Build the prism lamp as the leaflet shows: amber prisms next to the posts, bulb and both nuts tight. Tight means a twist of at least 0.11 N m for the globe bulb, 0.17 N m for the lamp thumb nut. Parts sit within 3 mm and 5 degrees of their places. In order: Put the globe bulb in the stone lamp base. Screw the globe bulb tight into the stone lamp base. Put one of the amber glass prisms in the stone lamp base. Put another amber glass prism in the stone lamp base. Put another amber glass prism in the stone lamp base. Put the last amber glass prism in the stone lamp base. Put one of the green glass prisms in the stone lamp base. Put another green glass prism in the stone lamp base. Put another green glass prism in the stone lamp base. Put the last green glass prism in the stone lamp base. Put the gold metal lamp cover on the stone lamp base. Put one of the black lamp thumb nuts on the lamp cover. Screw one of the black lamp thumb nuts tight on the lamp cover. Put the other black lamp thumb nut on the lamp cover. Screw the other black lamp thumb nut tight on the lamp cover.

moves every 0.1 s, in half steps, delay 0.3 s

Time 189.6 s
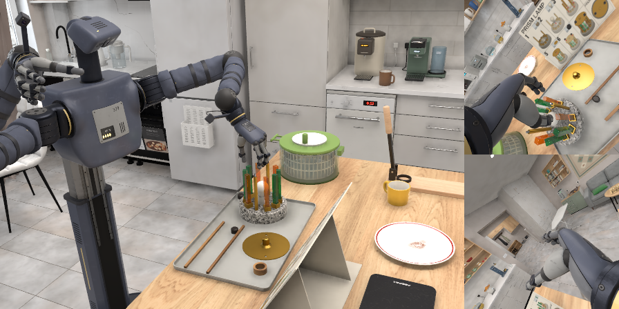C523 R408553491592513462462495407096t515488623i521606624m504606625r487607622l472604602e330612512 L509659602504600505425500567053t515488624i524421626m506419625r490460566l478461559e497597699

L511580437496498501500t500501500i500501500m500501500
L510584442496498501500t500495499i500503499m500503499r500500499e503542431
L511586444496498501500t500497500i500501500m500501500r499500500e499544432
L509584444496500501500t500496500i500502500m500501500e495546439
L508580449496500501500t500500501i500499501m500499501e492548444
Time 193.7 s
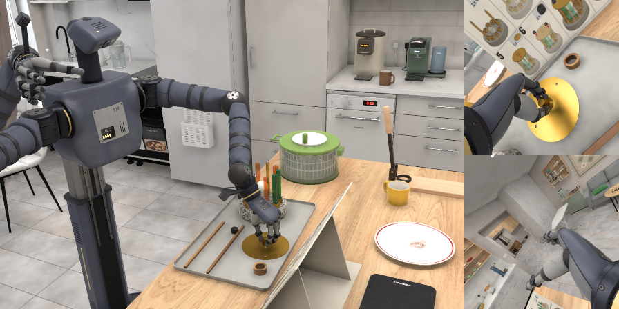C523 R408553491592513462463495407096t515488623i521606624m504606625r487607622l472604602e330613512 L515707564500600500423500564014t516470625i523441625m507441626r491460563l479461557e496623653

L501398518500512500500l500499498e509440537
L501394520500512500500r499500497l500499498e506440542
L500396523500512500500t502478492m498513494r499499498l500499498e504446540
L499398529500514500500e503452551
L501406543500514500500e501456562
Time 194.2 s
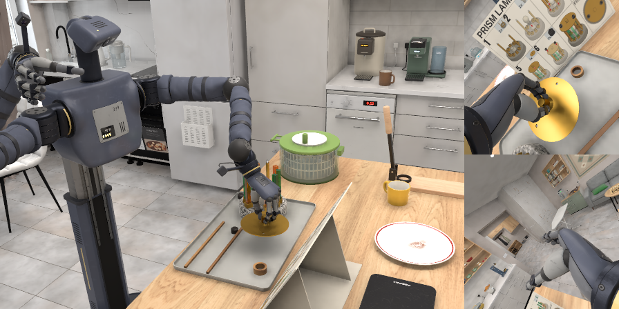C523 R408553491592513462463495407096t515488623i521606624m504606625r487607622l472604602e330612512 L515686567500600500427500569013t516469625i525442625m507441626r491460559l479460554e498611660

L500424566500514500500r500499499l500499499e500466581
L501442584500516500500e497476596
L502466597502514501500
L503484602500514502500t501479493i497509497r500499499
L502496605500514502500
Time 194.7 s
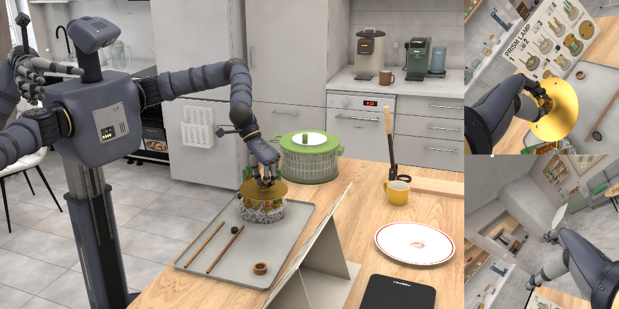C523 R408553491592513462463495407096t515488623i521606624m504606625r487607622l472604602e330613512 L515662577501600499436501577012t516469624i525442625m506441626r490459557l478459552e499598676

L502498605500512500500
L500498597502510500500
L499500585502510500500
L500510558500508502500
L501518529500504502500
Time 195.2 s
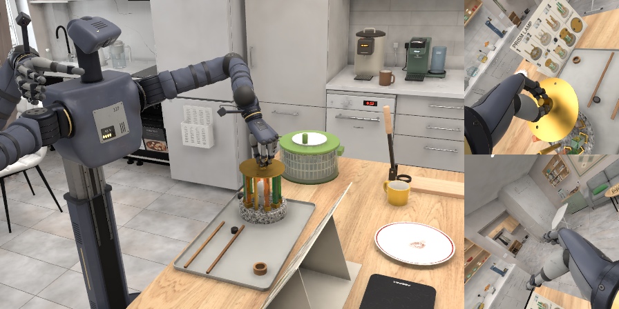C523 R408553491592513462463495407096t515488623i521606624m504606625r487607622l472604602e330613512 L516657604500600500447501585012t516469624i523442625m506441626r490458556l478458551e495601705

L501516510
hold
hold
Lt500479492r500499500
hold
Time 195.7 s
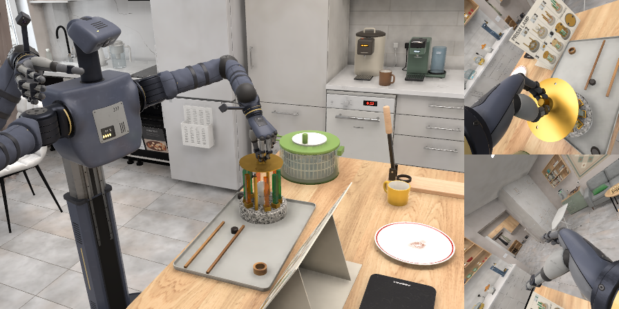C523 R408553491592513462463495407096t515488623i521606624m504606625r487607622l472604602e330613512 L516661617500600500451500587012t516469624i523442625m506441626r490458556l478458551e491605718

hold
hold
hold
L498500500498504499500
L498502500497506497500
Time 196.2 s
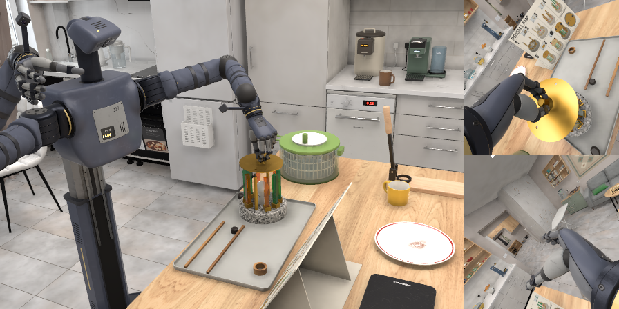C523 R408553492592513462463495407096t515488623i521606624m504606625r487607622l472604602e330613512 L516661618500600500451500587012t516469624i523442625m506441626r490457556l478458551e491605718

L499504502495508497500
L499506502495508497500
L499506502495506497500
L499508502498506499500
L498508500498504499500t499479492
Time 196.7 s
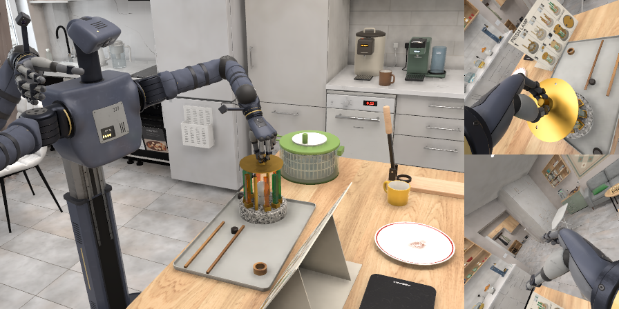C523 R408553492592513462463495407096t515488623i521606624m504606625r487607622l472604602e330612512 L516661617502600498455502589012t516469624i523442625m506441626r490457556l478458551e490606719

L500508500
L500508500
L500508500e500494500
hold
L500508500
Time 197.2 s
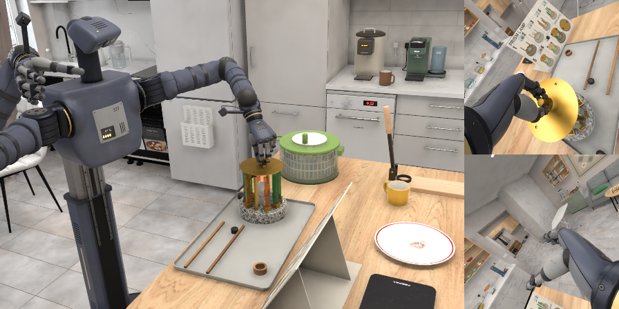C523 R408553491592513462463495407096t515488623i521606624m504606625r487607622l472604602e330613512 L516664618503600495459506591012t515469624i523442625m506441626r490457556l478458551e490607720

hold
hold
L500506502
L500502502
L500502502500498502500
hold
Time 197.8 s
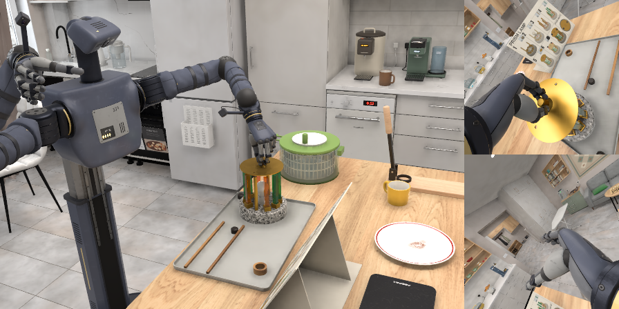C523 R408553492592513462463495407096t515488623i521606624m504606625r487607622l472604602e330613512 L516664617503600495459506591012t515469624i523442625m506441626r490457556l478458551e490607720

L500502502500502500500
L500502502500506500500
L499502502500502500500
L499502502500496500500
L498502500
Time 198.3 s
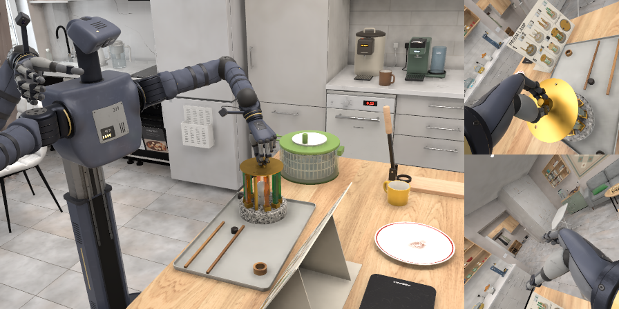C523 R408553491592513462463495407096t515488623i521606624m504606625r487607622l472604602e330613512 L516664618503600495459506591012t515469624i523442625m506441626r490457556l478458551e490607720

hold
L498502499502504501500
hold
L500502498500500500500
L501502498500494500500
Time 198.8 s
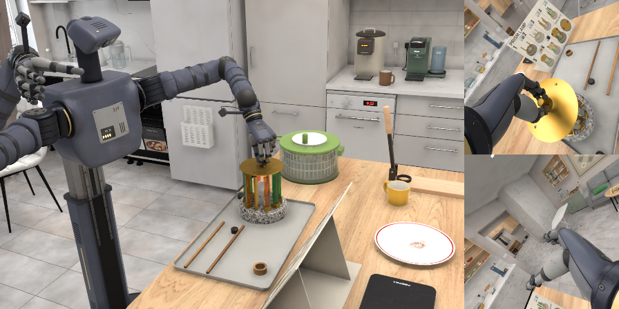C523 R408553492592513462463495407096t515488623i521606624m504606625r487607622l472604602e330613512 L516664618503600495458506591012t515469624i523442625m505441626r490457556l478458551e489607720

L502502500500498500500
L502502500500504500500
hold
hold
hold
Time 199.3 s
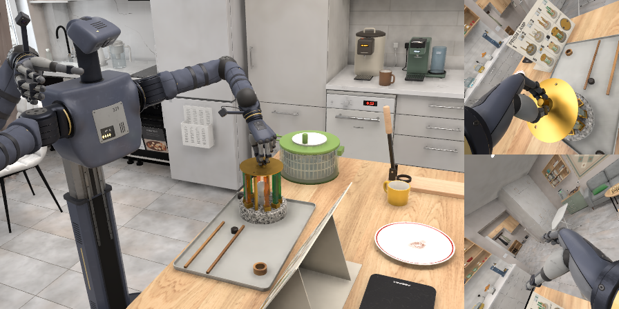C523 R408553492592513462463495407096t515488623i521606624m504606625r487607622l472604602e330613512 L516664617503600495458505591012t515469624i523442625m505441626r490457556l478458551e490607720

L502502501500498500500
hold
L503502503500498500500
L501502504500502500500
L501502504500504500500
L499502502500500500500
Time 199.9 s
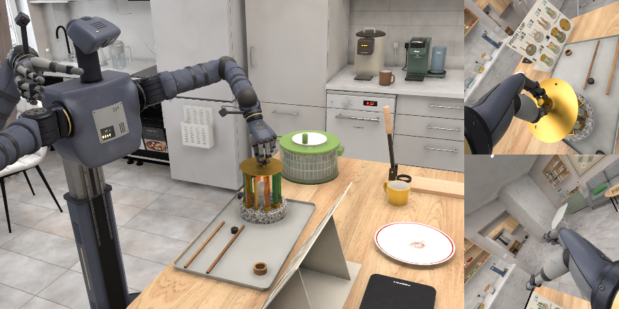C523 R408553491592513462463495407096t515488623i521606624m504606625r487607622l472604602e330613512 L516664618503600496458505591012t515469624i523442625m505441626r490457556l478458551e490607720

L497502503500496500500
L496502501
L498502499500500500500
L497502497500504500500
L499502494
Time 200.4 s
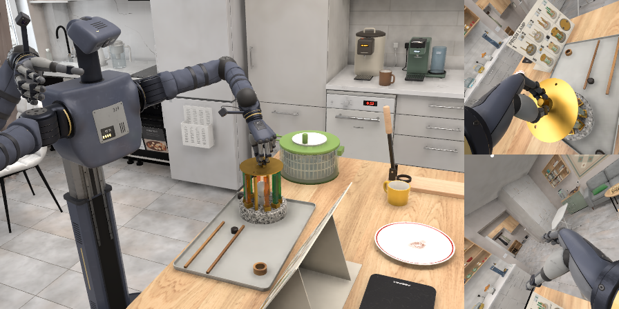C523 R408553491592513462463495407096t515488623i521606624m504606625r487607622l472604602e330613512 L516664618503600495458505591012t514469624i523442625m505441626r490457556l478458551e489607720

L501502496500500500500
L503500495500496500500
L503502497500498500500
L505502497500502500500
L504500499500504500500
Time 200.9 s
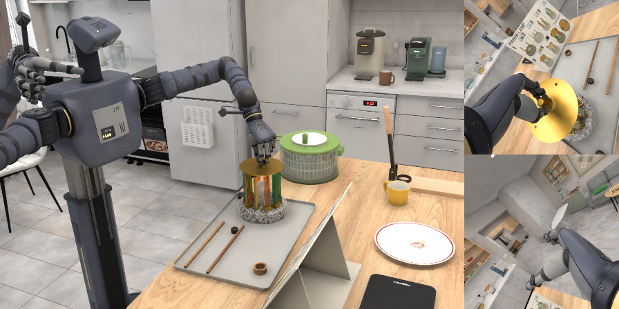C523 R408553492592513462463495407096t515488623i521606624m504606625r487607622l472604602e330613512 L516664618503600495459506591012t514469624i523443625m505441626r490457556l478458551e490607720

hold
hold
Lt501479493
hold
L502502501500498500500
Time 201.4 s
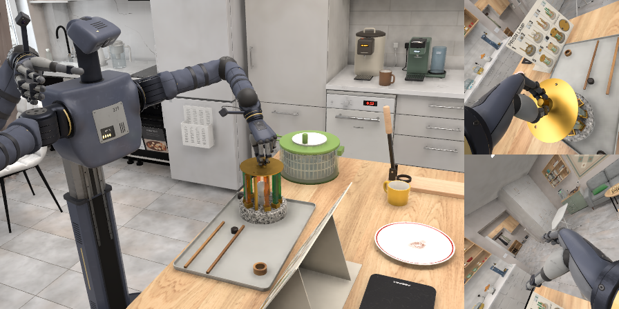C523 R408553492592513462463495407096t515488623i521606624m504606625r487607622l472604602e330613512 L516664617503600495460505591012t514469624i523443625m505441626r490457556l478458551e490607720

L503502503
L501502506500498500500
L501502506500498500500
L500502506500500500500
L497502505500504500500
L494502501500502500500
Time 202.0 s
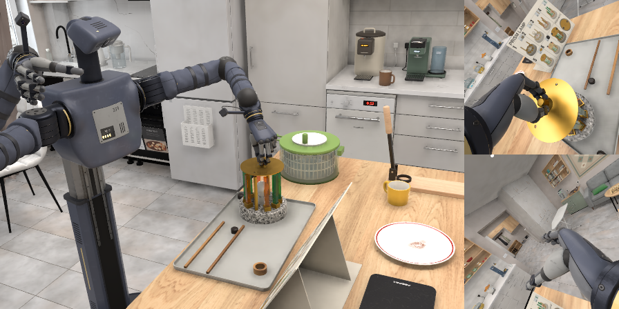C523 R408553491592513462463495407096t515488623i521606624m504606625r487607622l472604602e330613512 L517664618503600495458505591012t514469624i523442625m505441626r490457556l478458551e490607720

L494502500500496500500
L493502498
L495502495500500502500
L497502495500504502500
L499502494500506500500
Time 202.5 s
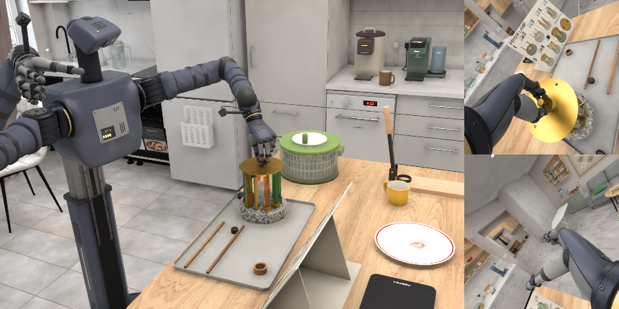C523 R408553492592513462463495407096t515488623i521606624m504606625r487607622l472604602e330613512 L516664618503600495458506590012t514469624i523443625m505441626r490457556l478458551e489607721

L502502493500500500500
L504500493500494500500
L505500497500498500500
L506502499500504500500
hold
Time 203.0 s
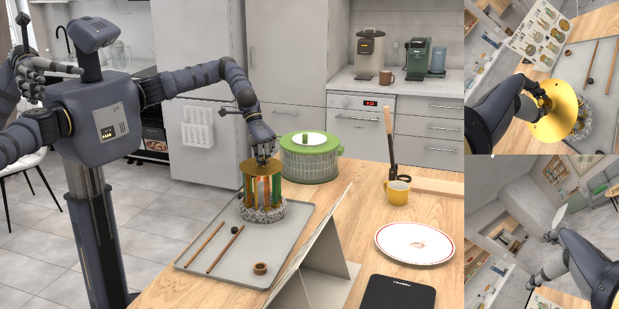C523 R408553492592513462463495407096t515488623i521606624m504606625r487607622l472604602e330613512 L516664617503600495458505591012t514469624i523443625m505441626r490457556l478458551e490607720

hold
hold
L502496500500496500500
L500494500498492500500
L498492500498490500500
L496494501498490499500
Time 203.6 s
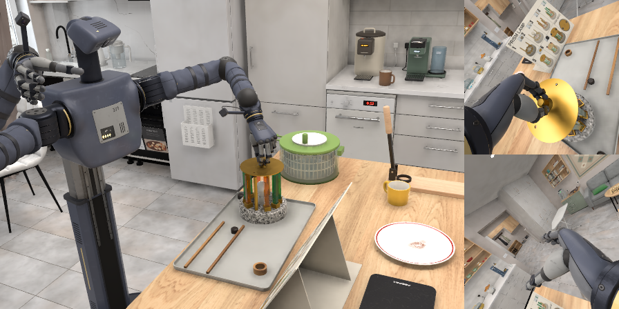C523 R408553492592513462463495407096t515488623i521606624m504606625r487607622l472604602e330613512 L516664617503600496459505591012t514469624i523443625m505441626r490457556l478458551e490607719

L496498501500492498500
L496504501500494500500
L498508500
L500508500t502479493i499509496e501494496
hold
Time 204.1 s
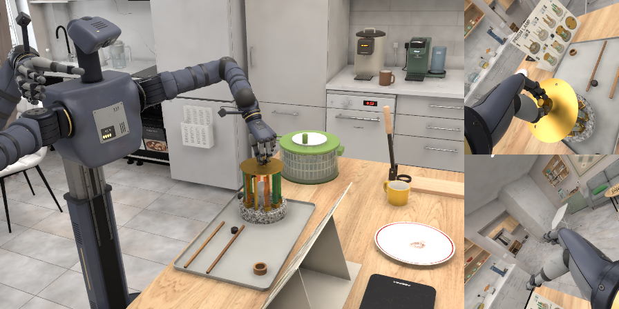C523 R408553492592513462463495407096t515488623i521606624m504606625r487607622l472604602e330613512 L516663617503600495452506588012t514469624i523443625m505441626r490457556l478458551e490607720

hold
L498498500
hold
hold
L500504500
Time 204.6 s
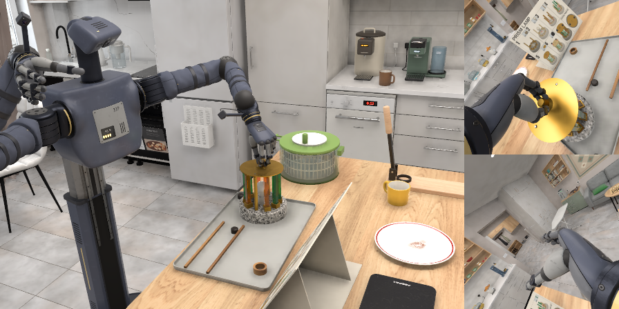C523 R408553491592513462463495407096t515488623i521606624m504606625r487607622l472604602e330613512 L516665617503600495451506587012t515469624i524443625m506441626r490457556l478458551e490606719

L498510500
L498508500
hold
hold
hold
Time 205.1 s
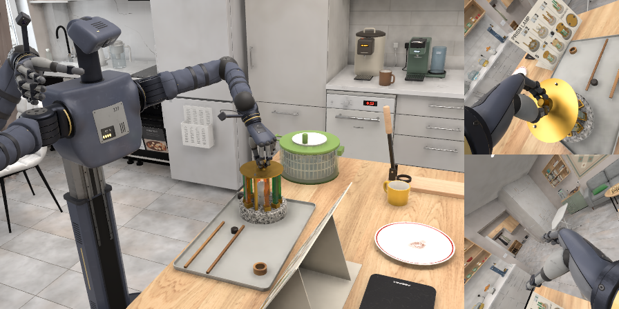C523 R408553491592513462463495407096t515488623i521606624m504606625r487607622l472604602e330613512 L516667617503600495451506587012t514469624i524443624m506441626r490457556l478458551e490607719

L500502500t501489497i499504498m500507497
Lt500499500i500500501m500501500
Lt500501500i500498500m500498500
Lt500503500i500497500m500497500
Lt500504499i500496499m500496499
Lt500508500i500490500m500490499r500501502l500501501
Li500490500m500490499r500502504l501502505
Lt501503501i500492501m500493500r500501503l500501503
Lr500501506l501502505
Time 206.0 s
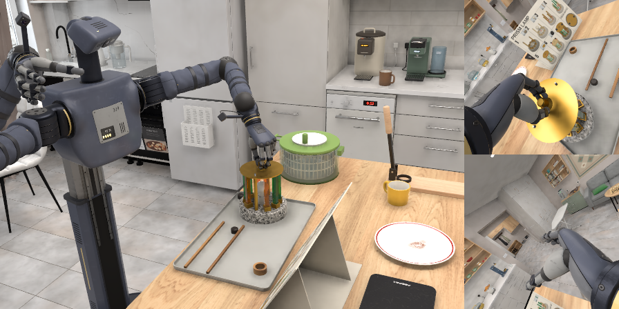C523 R408553491592513462463495407096t515488623i521606624m504606625r487607622l472604602e330613512 L516667617503600495451506587020t514473624i524439624m506437626r490457556l478458551e490607719

Lm501500500l500501504
L501490504i499499500r500501505
L503472505r500500502
L519466520500502500500r500500502l501500501
L546478544502508500500
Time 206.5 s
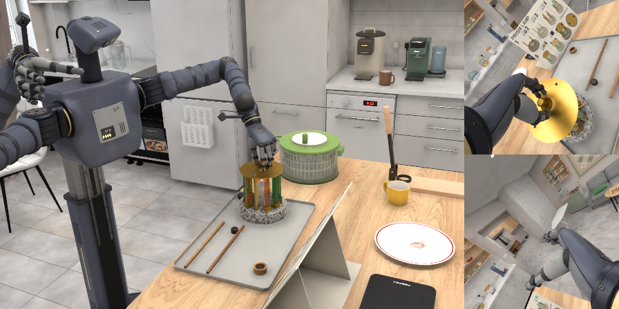C523 R408553491592513462463495407096t515488623i521606624m504606625r487607622l472604602e330613512 L516667617503600495451506587034t515478625i524429625m506428625r490459563l478461558e490607719

L568490563502510501500
L576498572500510502500
L571500577500512500500
L560500584502512500500
L533500589502514500500
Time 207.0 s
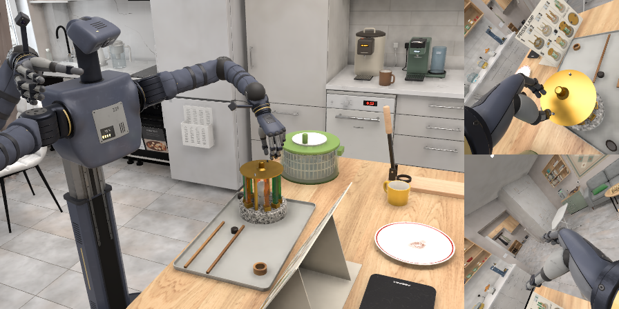C523 R408553491592513462463495407096t515488623i521606624m504606625r487607622l472604602e330613512 L527661627502600496456505589034t515478625i523429625m507428625r490460566l479461559e487608725

L492500593502514501500
L459508585502514501500
L435524568504514499500
L427546537504514499500
L428564502502512501500
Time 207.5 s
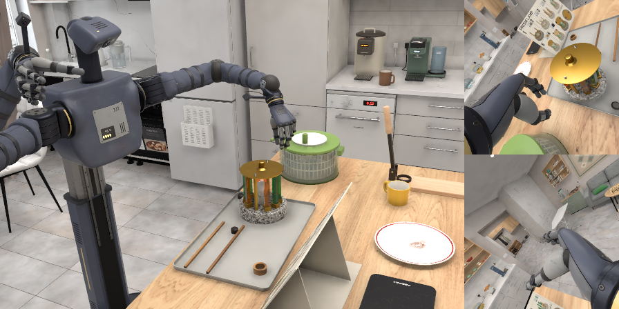C523 R408553491592513462463495407096t515488623i521606624m504606625r487607622l472604602e330613512 L535662650501600496466504594034t515478625i523429625m507428625r490460566l479461559e479612735

L434574477502512501500
L436580469502512501500
L438580466502512501500
L436578469500510502500
L439574470500510500500
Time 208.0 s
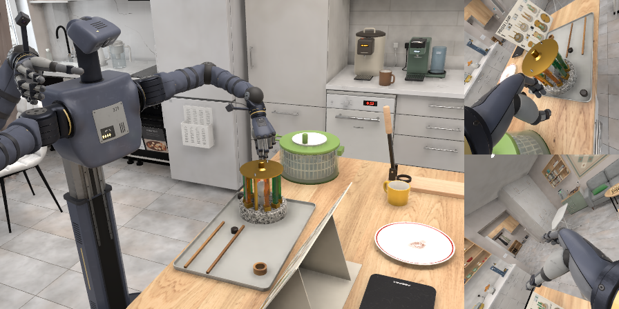C523 R408553491592513462463495407096t515488623i521606624m504606625r487607622l472604602e330613512 L516677654501600499478502598034t515478625i523429625m507428625r490460566l479461559e469616744

L443570471500510500500
L454558474500508500500
L466540482500506500500
L481522490
L493508498500502500500
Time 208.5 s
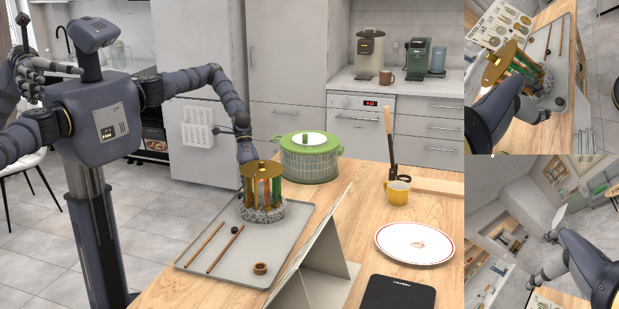C523 R408553492592513462463495407096t515488623i521606624m504606625r487607622l472604602e330613512 L500697646500600500487500599034t515478625i523429625m507428625r490460566l479461559e474616740

L498502500
hold
hold
hold
L500516500t500499500i500502500m500502500
L500532500
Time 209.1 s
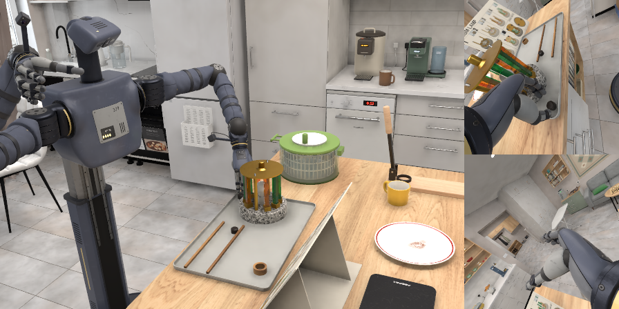C523 R408553492592513462463495407096t515488623i521606624m504606625r487607622l472604602e330613512 L497701645500600500490500599034t515478625i523429625m507428625r490460566l479461559e477617737

L500536500i500501500
L500532500
L500524500
L500518500
L500510500
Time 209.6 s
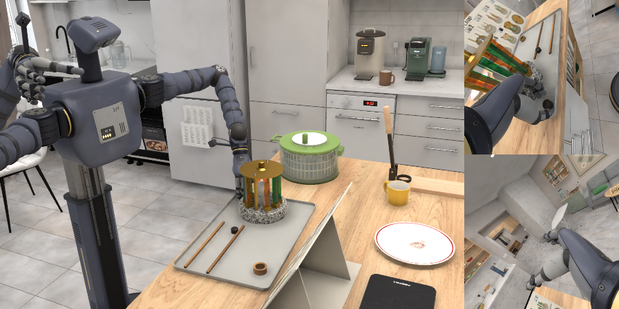C523 R408553492592513462463495407096t515488623i521606624m504606625r487607622l472604602e330613512 L497707644500600500490500599031t515477625i523430625m507430625r490460566l479461559e479618735

hold
hold
Lm499499500
Lt500495499i500504500m499504500
Lt500494500m500505500
Li500505500
